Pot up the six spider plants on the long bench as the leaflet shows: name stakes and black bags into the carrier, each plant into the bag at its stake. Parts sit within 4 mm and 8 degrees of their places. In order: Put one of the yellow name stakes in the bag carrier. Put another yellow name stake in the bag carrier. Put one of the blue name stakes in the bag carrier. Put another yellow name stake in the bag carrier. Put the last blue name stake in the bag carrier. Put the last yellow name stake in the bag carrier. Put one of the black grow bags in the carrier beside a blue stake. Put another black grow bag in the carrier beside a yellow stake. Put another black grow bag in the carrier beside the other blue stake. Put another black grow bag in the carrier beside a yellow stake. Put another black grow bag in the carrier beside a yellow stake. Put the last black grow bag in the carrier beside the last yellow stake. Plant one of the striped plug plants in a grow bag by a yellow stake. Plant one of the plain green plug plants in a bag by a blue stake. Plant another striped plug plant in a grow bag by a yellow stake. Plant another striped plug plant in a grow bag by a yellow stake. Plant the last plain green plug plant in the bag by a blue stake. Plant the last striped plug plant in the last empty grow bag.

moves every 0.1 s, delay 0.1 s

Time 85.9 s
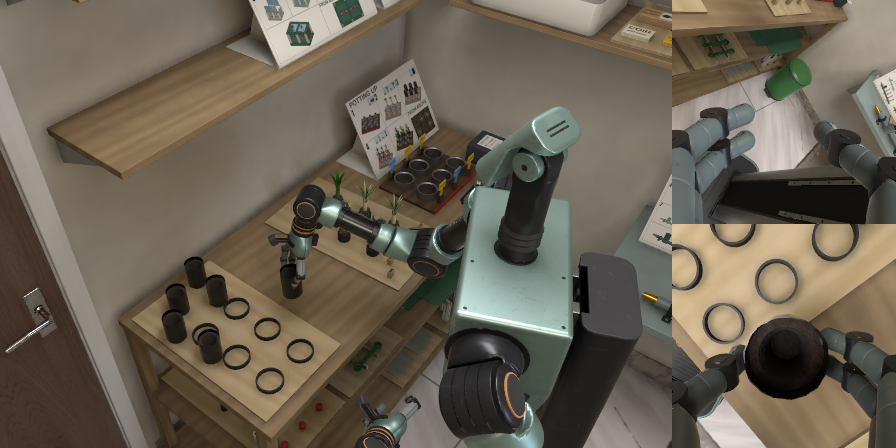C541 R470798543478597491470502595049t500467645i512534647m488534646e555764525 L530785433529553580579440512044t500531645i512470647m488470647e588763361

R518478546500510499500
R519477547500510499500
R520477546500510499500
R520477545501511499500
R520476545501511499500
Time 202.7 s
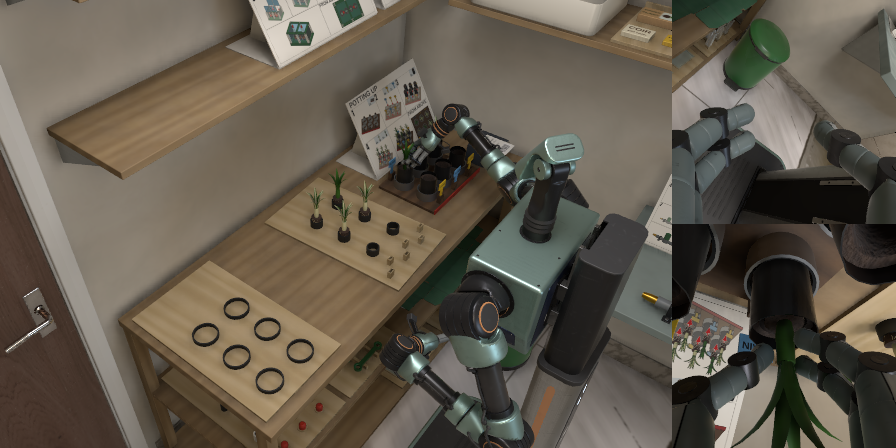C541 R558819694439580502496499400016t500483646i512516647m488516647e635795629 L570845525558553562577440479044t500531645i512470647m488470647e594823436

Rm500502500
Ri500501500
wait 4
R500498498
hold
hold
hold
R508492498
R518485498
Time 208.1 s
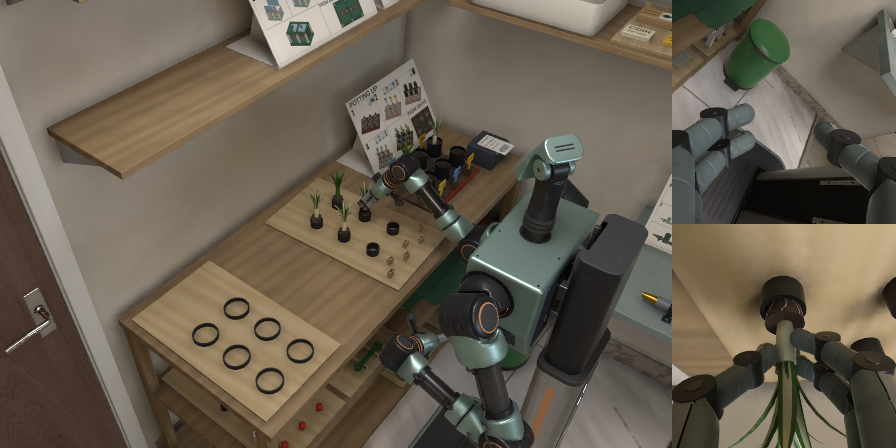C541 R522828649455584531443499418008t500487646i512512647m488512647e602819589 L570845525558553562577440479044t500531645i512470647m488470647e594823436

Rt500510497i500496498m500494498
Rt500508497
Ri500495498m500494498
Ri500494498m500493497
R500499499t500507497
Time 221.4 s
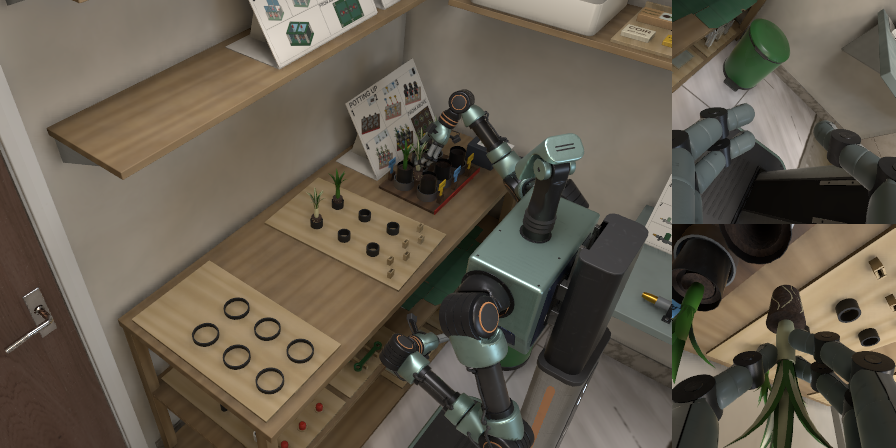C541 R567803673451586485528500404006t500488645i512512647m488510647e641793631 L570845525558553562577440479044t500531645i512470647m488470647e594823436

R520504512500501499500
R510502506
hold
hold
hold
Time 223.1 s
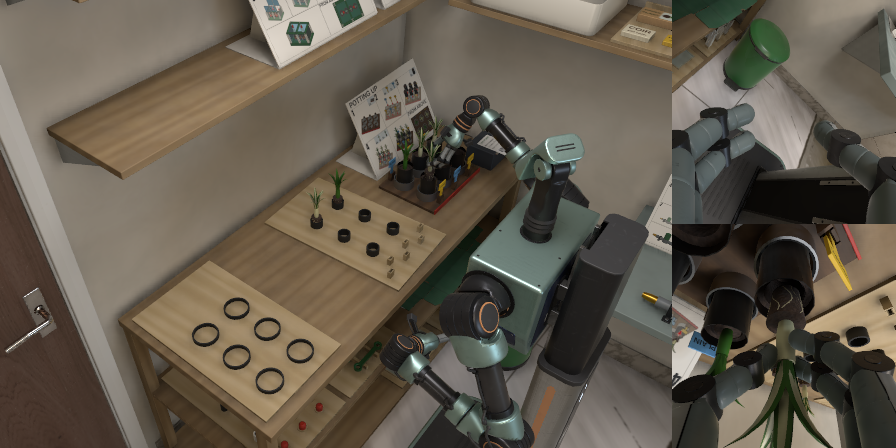C541 R576811680447584488527504404006t500488645i512512647m488510647e654792631 L570845525558553562577440479044t500531645i512470647m488470647e594823436

R500518498
R501515498t500507497i500495498m500496499
R501508499t500502499i500498499m500499499
Rt500499500i500501500m500501500
Rt500498500i500502500m500502500
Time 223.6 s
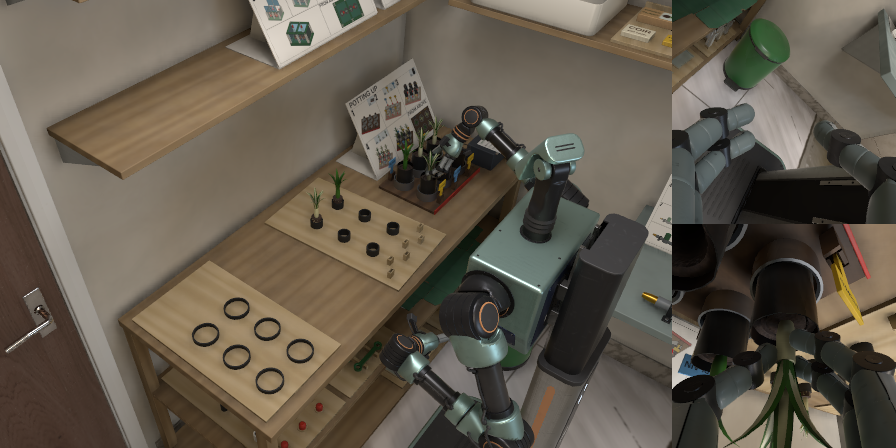C541 R576819680447584488527504404009t500486646i512513647m488511647e656795629 L570845525558553562577440479044t500531645i512470647m488470647e594823436

Rt500497500i500503500m500503500
Rt500496500i500504500m500504500
Rt500494500i500507500m500508500
Ri500505500
hold
hold
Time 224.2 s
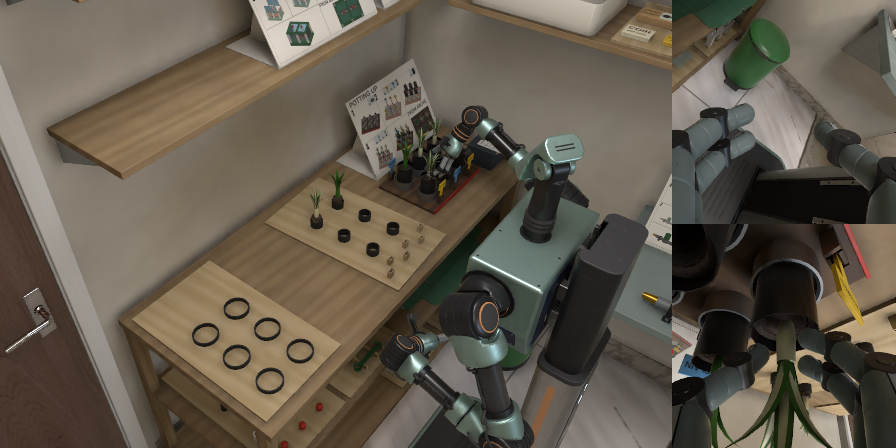C541 R576819680447584488527504404022t500480646i512519647m488519647e656795629 L570845525558553562577440479044t500531645i512470647m488470647e594823436

hold
hold
R508492501
R517485503
R526478506
R532473508
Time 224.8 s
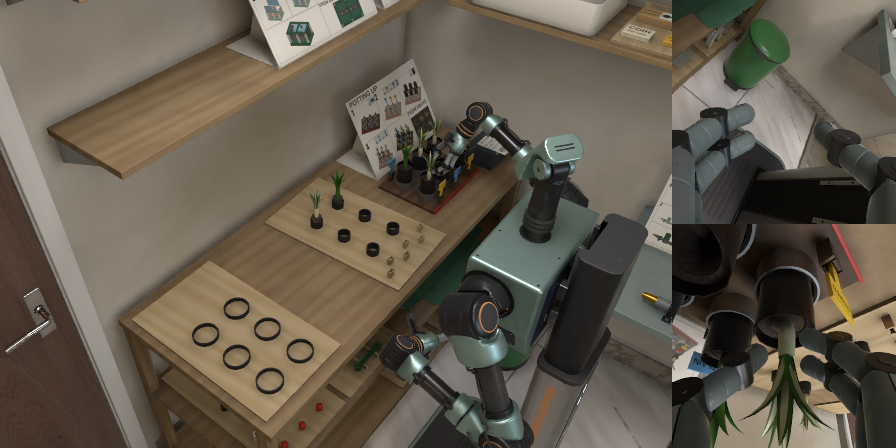C541 R581815681447584488527504404024t500479646i512520647m488520647e659792629 L570845525558553562577440479044t500531645i512470647m488470647e594823436

R529472507
R521473505
R509474501499501500500
R499474498
R487476495499502499500
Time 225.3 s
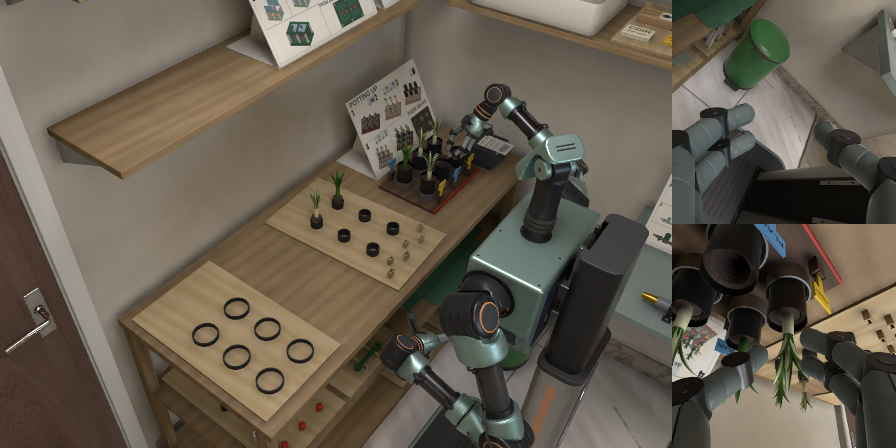C541 R592801684447584488526503404024t500479646i512520647m488520647e668780632 L570845525558553562577440479044t500531645i512470647m488470647e594823436

R477477492499502499500
R466481489498502500500
R458486488498503500500
R453495487499504499500
R450502487499505499500
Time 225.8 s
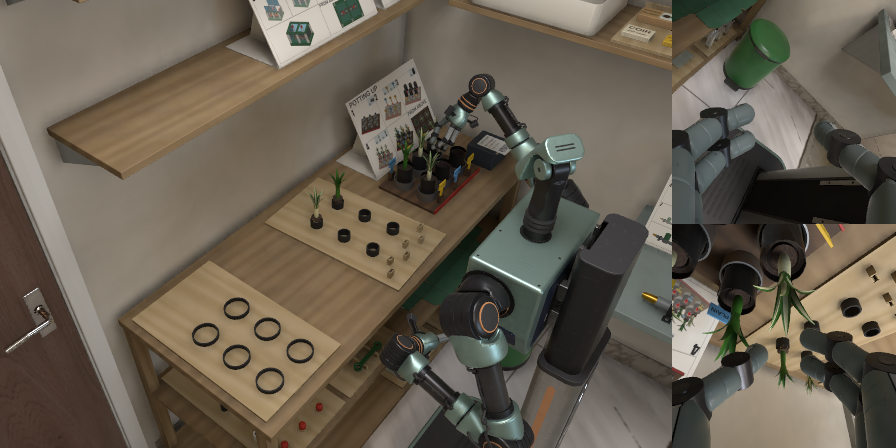C541 R575791680447584488522500402024t500479646i512520647m488520647e650785635 L570845525558553562577440479044t500531645i512470647m488470647e594823436

R450509488499505500500
R452515489500505501500
R452519489501505501500
R454520490501505500500
R453523490501505500500
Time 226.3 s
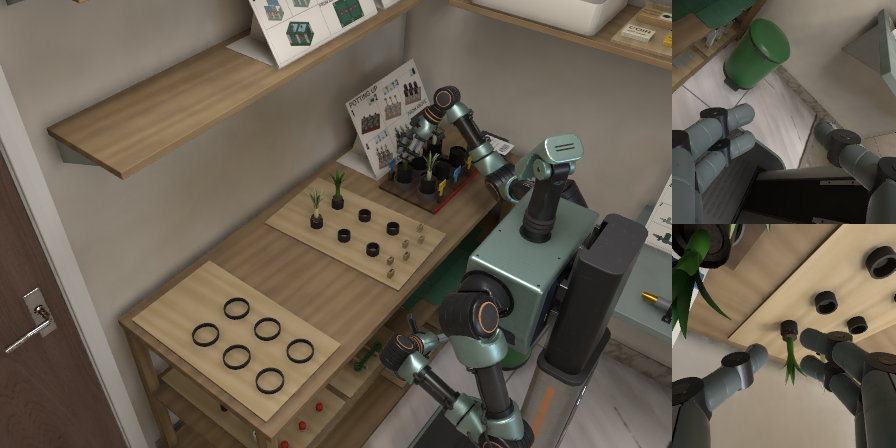C541 R548799675446584492513499401024t500479646i512520647m488520647e625792629 L570845525558553562577440479044t500531645i512470647m488470647e594823436

R454524489501505500500
R455524489501505501500
R456523489501504501500
R458523489501504500500
R461521489500503500500
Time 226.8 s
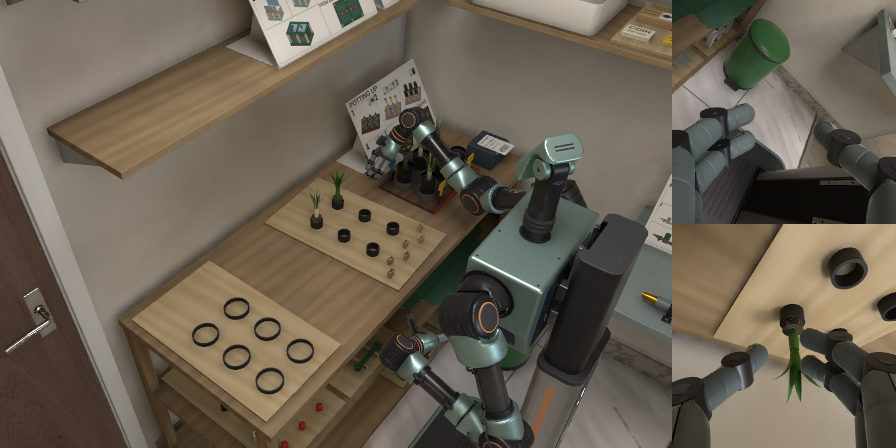C541 R522813669446584497505500400024t500479646i512520647m488520647e606796619 L570845525558553562577440479044t500531645i512470647m488470647e594823436

R469515491500502500500
R479510494
R490504497501501501500
hold
hold
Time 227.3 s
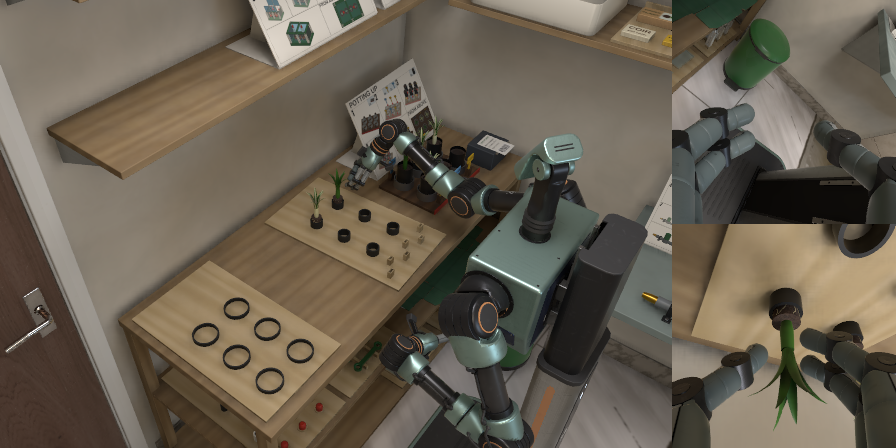C541 R509820666446584499502500400024t500479646i512520647m488520647e596794614 L570845525558553562577440479044t500531645i512470647m488470647e594823436

hold
hold
R502499500
R502499501
hold
hold
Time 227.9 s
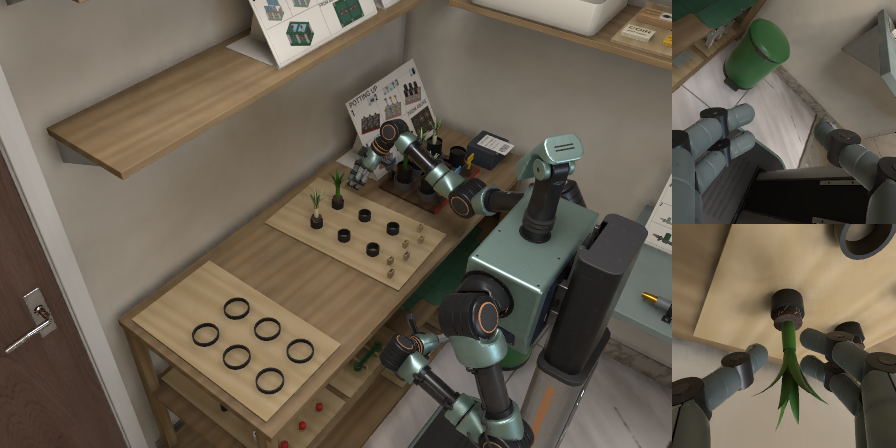C541 R510820667445584499501500400024t500479646i512520647m488520647e596794614 L570845525558553562577440479044t500531645i512470647m488470647e594823436

hold
R496502497t500502499i500498499m500498499
R491505495t500506499i500496499m500495499
R489507496t500502500i500499500m500498500
R487509498t500503499i500497499m500497499
R487510498t500498501i500500501m500501501
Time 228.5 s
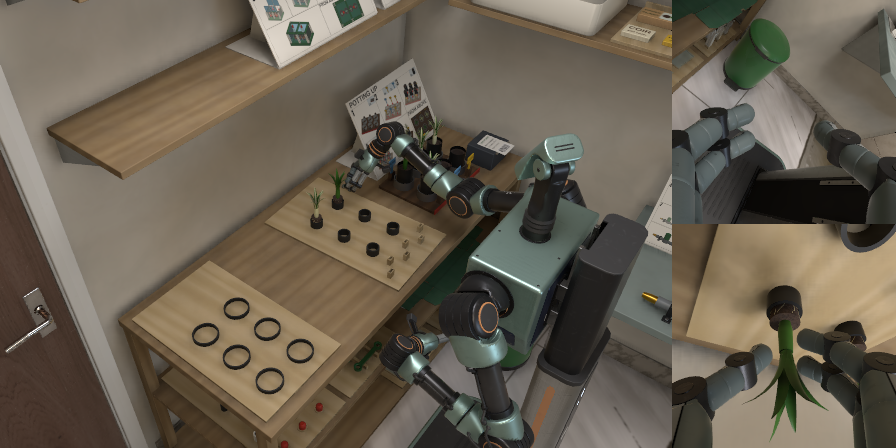C541 R507822666446584499501500400017t500483645i512518646m488517646e594793613 L570845525558553562577440479044t500531645i512470647m488470647e594823436

R487510499500500500500t500503501i500497501m500497501
R489508499i500497501m500496501
R491506499t500505500i500495500m500494500
R495503499t500506500i500494500m500494500
R499501499500500500500t500501500i500495500m500498500
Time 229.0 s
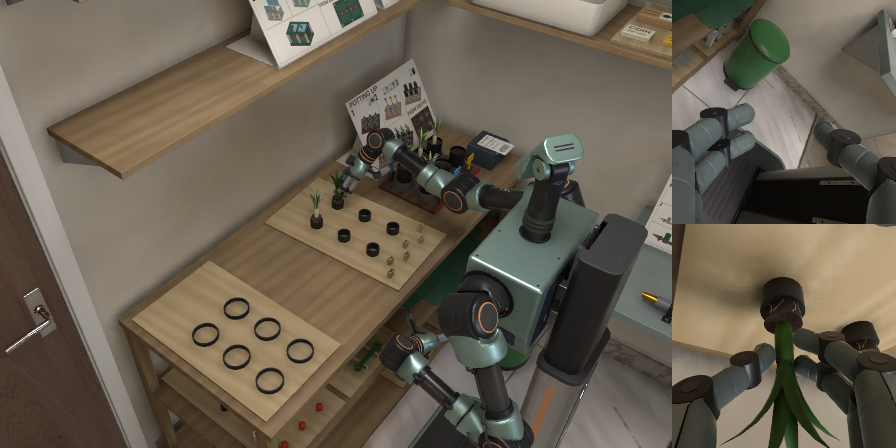C541 R500828666446584499502500400011t500486646i512514647m488514647e589788612 L570845525558553562577440479044t500531645i512470647m488470647e594823436

Ri500495500m500499499
Rt500502499i500499499m500497498
Rt500506498i500498499m500494498
Rt500510497i500496498m500493498
Rt500511495i500494497m500491497
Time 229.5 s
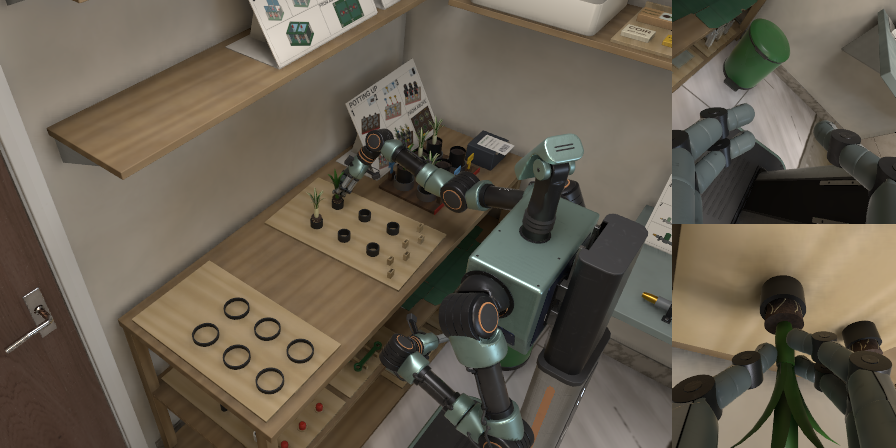C541 R499828666446584499502500400007t500487646i512510647m488512647e589787612 L570845525558553562577440479044t500531645i512470647m488470647e594823436

Rt500510496i500493497
R501497499
R501489499
R500480500
R501471500
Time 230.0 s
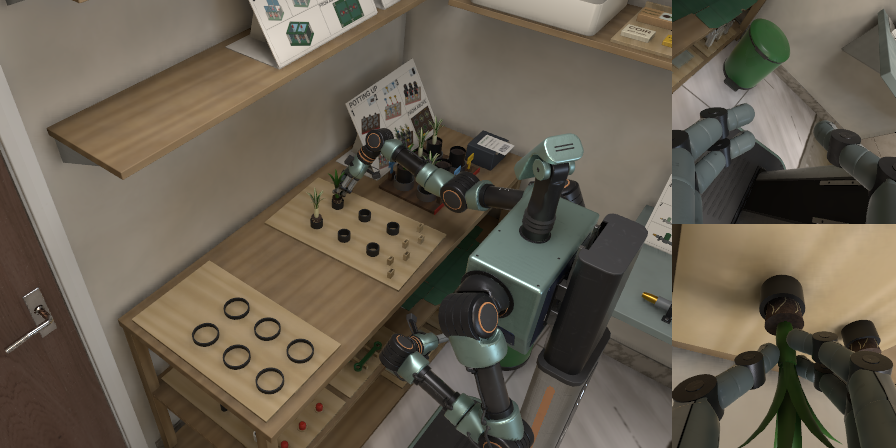C541 R499827666446584499502500400006t500488645i512510646m488512647e589787612 L570845525558553562577440479044t500531645i512470647m488470647e594823436

R503467500
R508468501
R514470502
R524475505501500500500
R533480508502500499500
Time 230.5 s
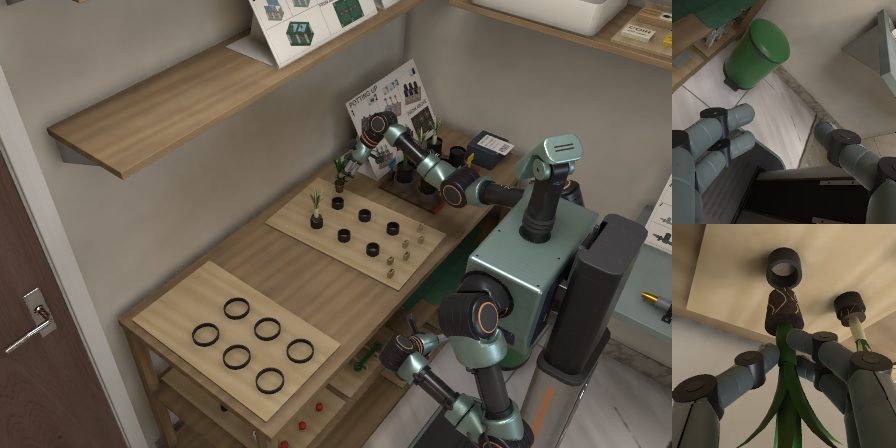C541 R502811666446584499502500400006t500488645i512510646m488512647e590784614 L570845525558553562577440479044t500531645i512470647m488470647e594823436

R544485510502500499500
R550487512502500499500
R553489513501500498500
R554489514
R552490515500501499500
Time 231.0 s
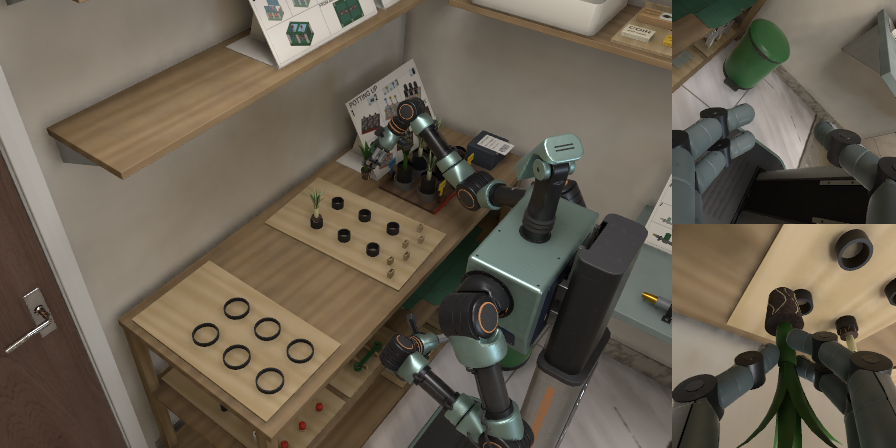C541 R526803672447585503501504400006t500488645i512510646m488512647e604793621 L570845525558553562577440479044t500531645i512470647m488470647e594823436

R551491517
R550492520499501499500
R549494523
R549496525498501500500
R549499526498502500500
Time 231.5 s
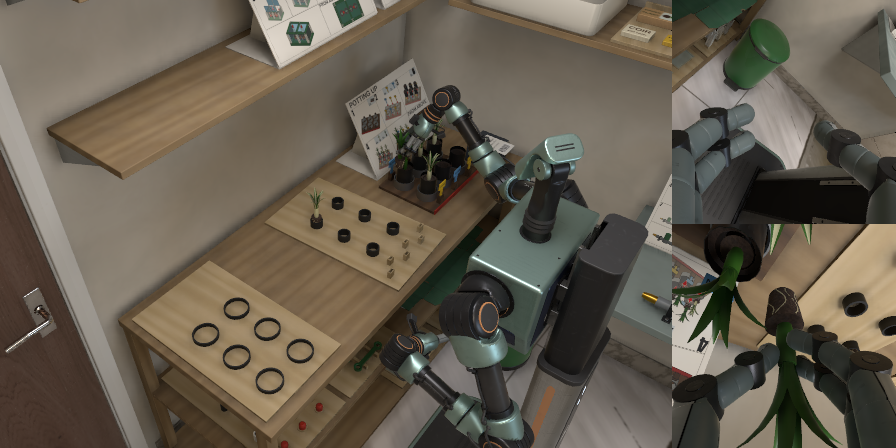C541 R554799683449586503499503400006t500488645i512510646m488512647e627792630 L570845525558553562577440479044t500531645i512470647m488470647e594823436

R548501526
R548504523499501499500
R549506519499501499500
R544508513
R534508506500501500500
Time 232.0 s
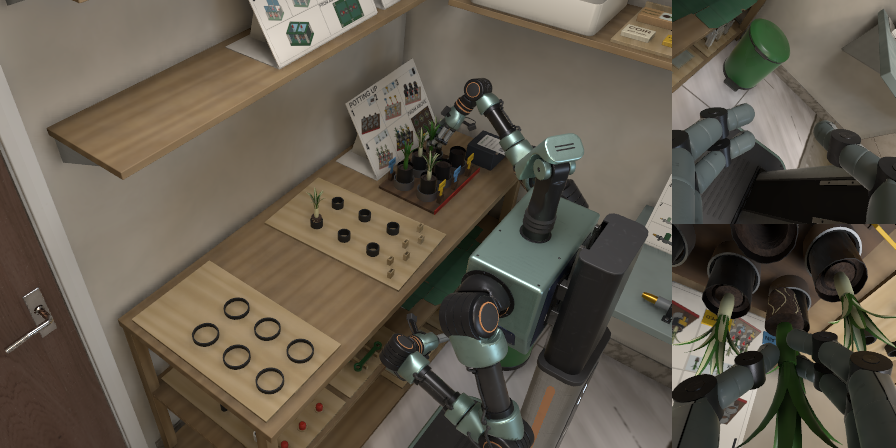C541 R581801697449586502497500400006t500488645i512510646m488512647e648785635 L570845525558553562577440479044t500531645i512470647m488470647e594823436

R524507501
R511503499
R503499499500500499500
hold
hold
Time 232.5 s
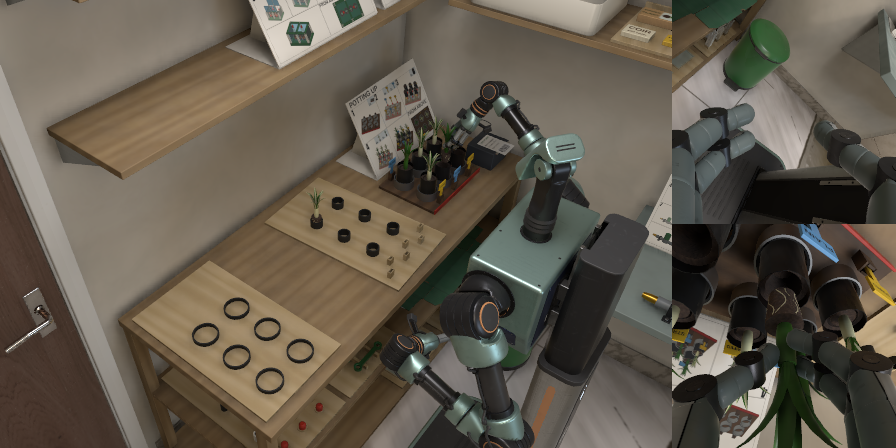C541 R592804699450586502496500400006t500488645i512510646m488512647e659783634 L570845525558553562577440479044t500531645i512470647m488470647e594823436

hold
hold
R500499498
R500499497
R500498498
hold
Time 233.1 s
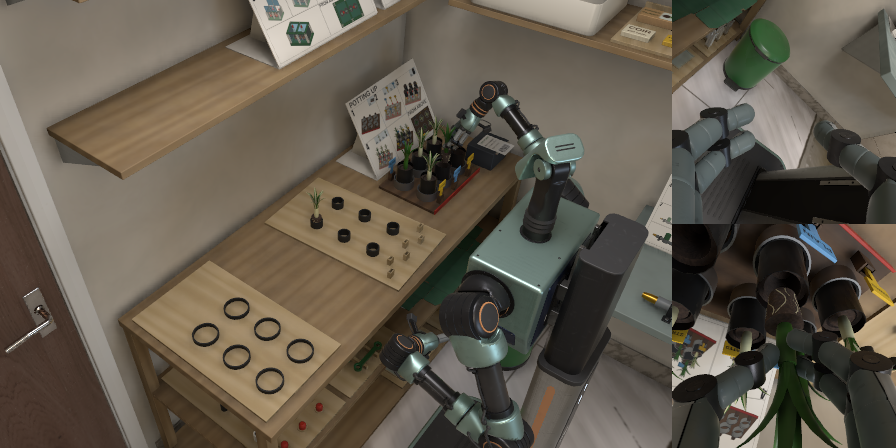C541 R592804698450587502496500400006t500488645i512510646m488512647e659783634 L570845525558553562577440479044t500531645i512470647m488470647e594823436

hold
hold
R500499499499498501500
R499501500499495502500
R499503500498494503500
R499506499498495503500
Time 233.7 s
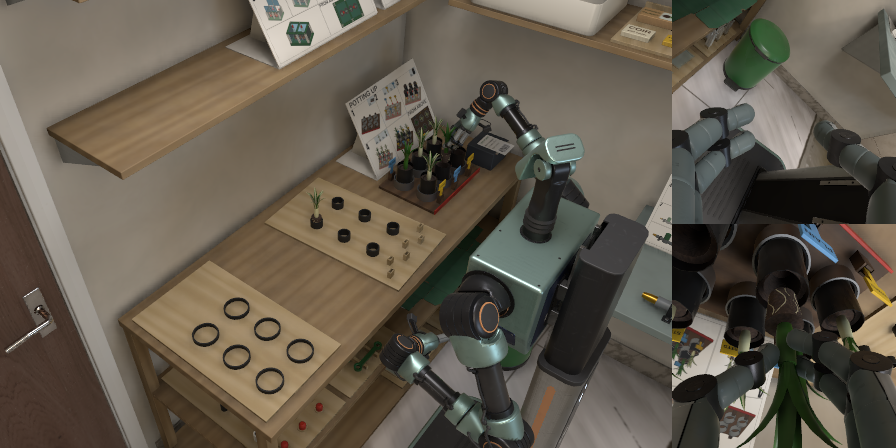C541 R592805699449586499499499400006t500488645i512510646m488512647e657783634 L570845525558553562577440479044t500531645i512470647m488470647e594823436

R499512499499497502500
R500517499
R501519498
R501519498
R500517499
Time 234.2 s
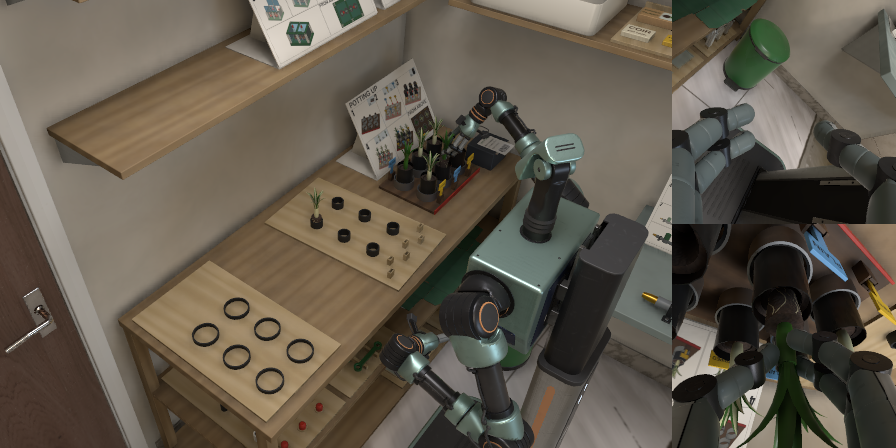C541 R592812699446584495505497400006t500488645i512510646m488512647e657785633 L570845525558553562577440479044t500531645i512470647m488470647e594823436

R500514499t500507498i500494498m500493498
R500508498t500502499i500498499m500498499
Rt500499500i500501500m500501500
Rt500498500i500503500m500502500
Rt500497500i500504500m500503500
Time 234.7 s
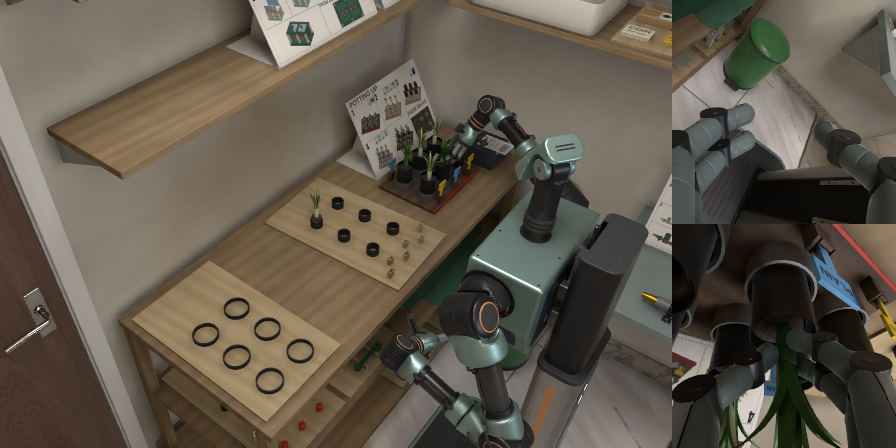C541 R592819699446584495505497400007t500487646i512510646m488513648e657788632 L570845525558553562577440479044t500531645i512470647m488470647e594823436

Rt500496499i500505500m500504499
Rt500493499i500508500m500506499
Rt500494500
Rm500503500
Rm500501500
